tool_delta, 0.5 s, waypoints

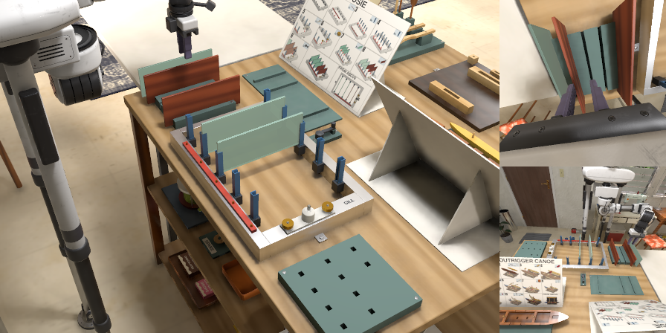R -193 829 1483, 0 100 -1, 50 -1 -87, 28. Base. Camera 992, 0 65 76, 100 0 0

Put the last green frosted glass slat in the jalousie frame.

R496431561501500500500 B500500500
